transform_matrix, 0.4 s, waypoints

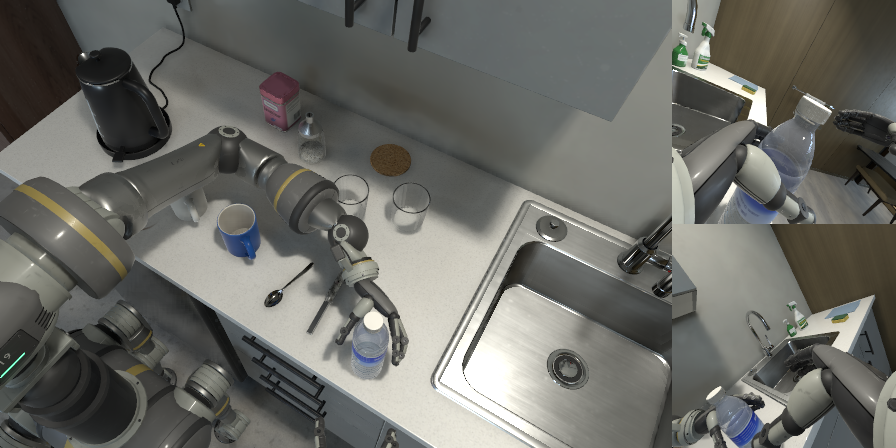R 607 190 215, -34 88 -32, 93 37 3, 81, tips 13 -10 103, 17 89 104, 4 90 105, -10 90 102, -24 88 86. L 554 324 136, 20 -92 -34, -98 -20 -2, 81, tips 12 9 103, 18 -88 104, 3 -88 105, -10 -89 102, -23 -86 87. Camera 660 61 951, -29 46 -84, 84 53 0
right matrix: -0.149 0.927 -0.345 0.607 0.287 0.374 0.882 0.190 0.946 0.032 -0.321 0.215; gripper: 0.081; thumb: 0.013 -0.010 0.103; index: 0.017 0.089 0.104; middle: 0.004 0.090 0.105; ring: -0.010 0.090 0.102; little: -0.024 0.088 0.086
left matrix: 0.046 -0.979 0.196 0.554 -0.340 -0.200 -0.919 0.324 0.939 -0.024 -0.343 0.136; gripper: 0.081; thumb: 0.012 0.009 0.103; index: 0.018 -0.088 0.104; middle: 0.003 -0.088 0.105; ring: -0.010 -0.089 0.102; little: -0.023 -0.086 0.087

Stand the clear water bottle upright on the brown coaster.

right matrix: -0.149 0.927 -0.345 0.607 0.287 0.374 0.882 0.191 0.946 0.032 -0.322 0.214; thumb: 0.012 -0.011 0.103; little: -0.023 0.087 0.086
left matrix: 0.048 -0.979 0.196 0.554 -0.340 -0.201 -0.919 0.324 0.939 -0.023 -0.343 0.136; gripper: 0.077; thumb: 0.012 0.001 0.104; index: 0.018 -0.081 0.105; middle: 0.003 -0.084 0.105; ring: -0.010 -0.084 0.102; little: -0.023 -0.083 0.089
